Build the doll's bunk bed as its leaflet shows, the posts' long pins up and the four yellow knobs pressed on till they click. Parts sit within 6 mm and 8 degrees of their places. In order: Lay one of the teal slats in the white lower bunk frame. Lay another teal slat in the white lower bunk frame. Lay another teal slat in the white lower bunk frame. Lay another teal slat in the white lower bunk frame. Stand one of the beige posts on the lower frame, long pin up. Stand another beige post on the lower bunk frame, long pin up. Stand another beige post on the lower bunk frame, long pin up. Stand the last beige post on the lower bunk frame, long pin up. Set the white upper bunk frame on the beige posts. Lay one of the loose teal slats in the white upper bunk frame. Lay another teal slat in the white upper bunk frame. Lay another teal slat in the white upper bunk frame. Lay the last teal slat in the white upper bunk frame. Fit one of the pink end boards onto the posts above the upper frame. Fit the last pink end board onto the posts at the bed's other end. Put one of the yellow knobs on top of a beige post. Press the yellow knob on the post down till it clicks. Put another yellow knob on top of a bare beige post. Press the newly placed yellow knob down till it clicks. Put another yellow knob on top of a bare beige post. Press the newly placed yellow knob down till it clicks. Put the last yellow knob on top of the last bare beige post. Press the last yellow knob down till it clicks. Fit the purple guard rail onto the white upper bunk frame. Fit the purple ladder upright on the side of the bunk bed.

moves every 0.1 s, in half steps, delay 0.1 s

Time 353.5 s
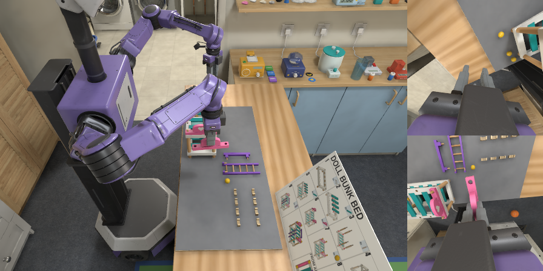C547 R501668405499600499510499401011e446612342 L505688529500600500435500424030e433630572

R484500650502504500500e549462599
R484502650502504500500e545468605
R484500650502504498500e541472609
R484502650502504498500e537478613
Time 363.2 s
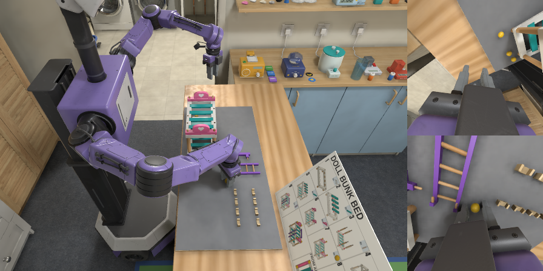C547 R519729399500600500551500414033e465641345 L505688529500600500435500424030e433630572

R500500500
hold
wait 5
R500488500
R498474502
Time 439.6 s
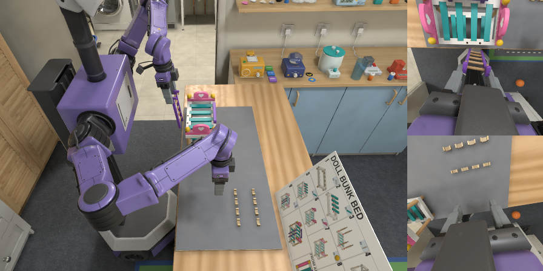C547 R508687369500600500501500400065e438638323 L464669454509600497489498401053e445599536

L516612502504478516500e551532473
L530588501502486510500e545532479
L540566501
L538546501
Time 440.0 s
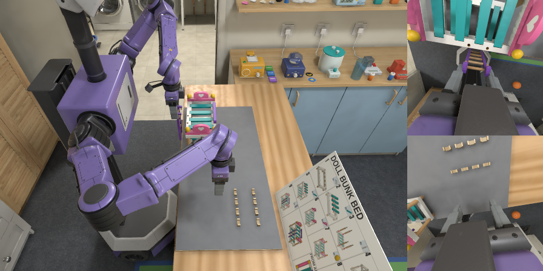C547 R508687369500600500501500400065e438638323 L467686454501600500501500400053e453604532

L530528501
L518514502
hold
L504502500500500500500
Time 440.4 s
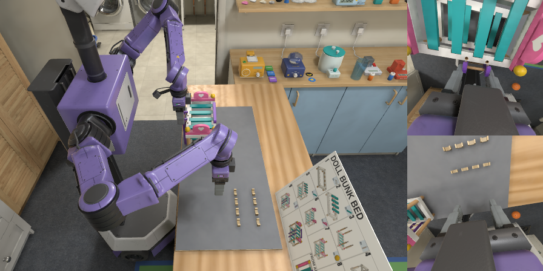C547 R508687369500600500501500400065e438638323 L471691454500600500501500400053e455606531

hold
L500500500
hold
hold
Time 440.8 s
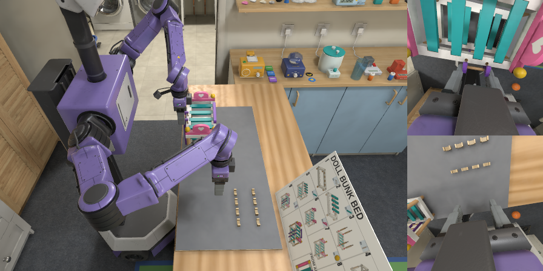C547 R508687369500600500501500400065e438638323 L472691454500600500501500400053e455606531

L500500500
L502504500
L502508500
L502510500
L502512500
L500512500
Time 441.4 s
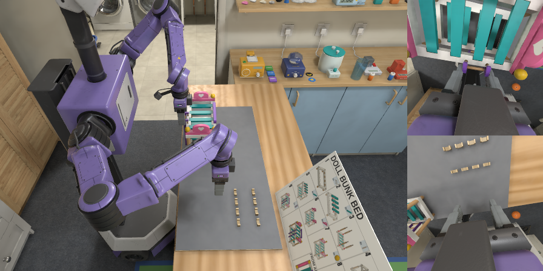C547 R508687369500600500501500400065e438638323 L472692454500600500501500400053e455606531

L500514500
L500514500
L500514500
L500514500
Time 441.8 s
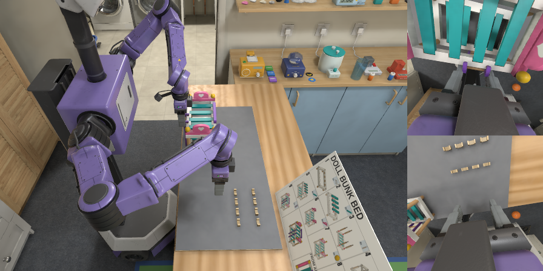C547 R508687369500600500501500400065e438638323 L472694454500600500501500400053e456607530

L500510500
hold
L500506500
hold
L500500500500500500500
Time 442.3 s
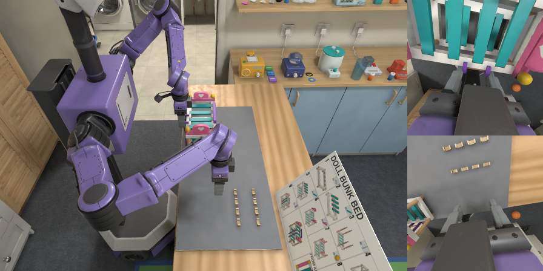C547 R508687369500600500501500400065e438638323 L472695454501600500501500400053e456607530

hold
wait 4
L500500500498500502510
hold
hold
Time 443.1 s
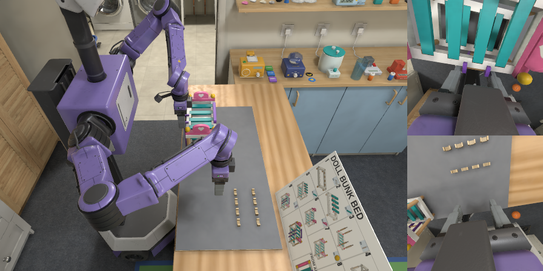C547 R508687369500600500501500400065e438638323 L472695454500600500501500400063e456607530

hold
hold
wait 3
L500488502
L500472502
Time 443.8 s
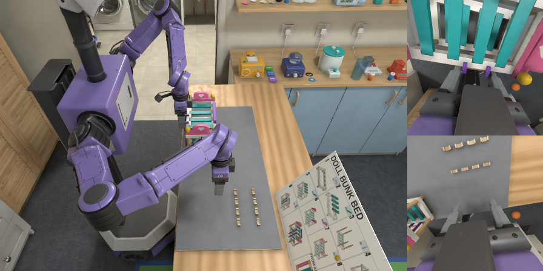C547 R508687369500600500501500400065e438638323 L472695454500600500501500400063e456607530

L500446508
L500426518e467478529
L503418550e454484559
L506424586e444498588
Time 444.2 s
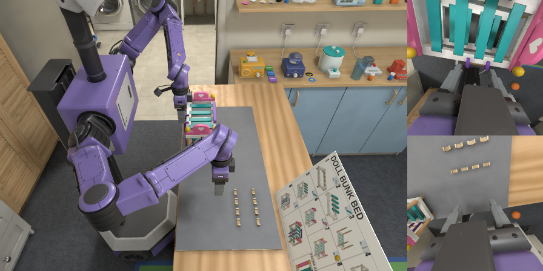C547 R508687369500600500501500400065e438638323 L472685457500600499501499400063e452604534

L509440618e435514610
L510454634e429528616
L510464640e425540614
L510468640e423548606
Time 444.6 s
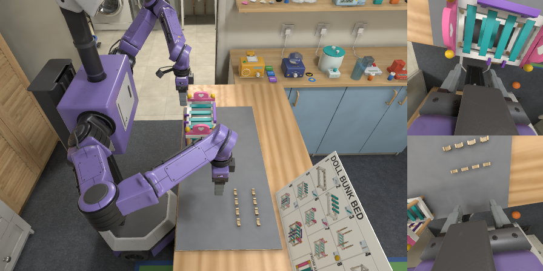C547 R508687369500600500501500400065e438638323 L474676476500600499501499400063e441607552

L510472634e424552594
L509474624e430552580
L507480608e442548562
L506484588e453540547
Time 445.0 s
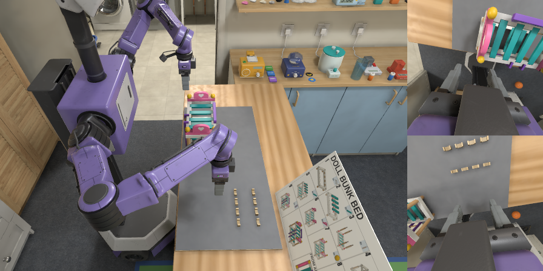C547 R508687369500600500501500400065e438638323 L476672495500600498501498400063e429616566

L504488564e467530531
L503492544e478520519
Le490510508
hold
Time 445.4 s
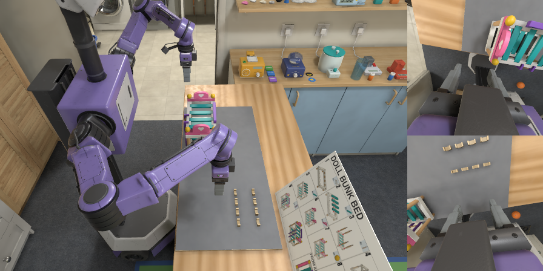C547 R508687369500600500501500400065e438638323 L476670504500600499501499400063e425620571

L500500504502500500500
hold
hold
hold
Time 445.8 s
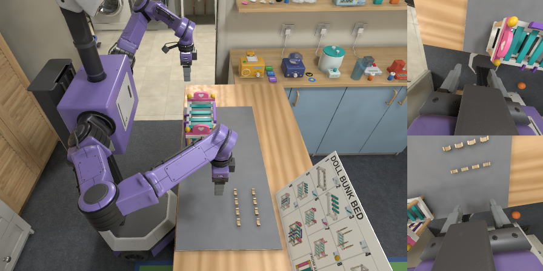C547 R508687369500600500501500400065e438638323 L476670504500600500501500400063e425620571

hold
hold
hold
hold
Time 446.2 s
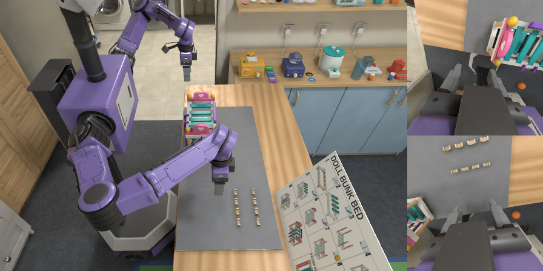C547 R508687369500600500501500400065e438638323 L476670504500600500501500400063e425620571

done
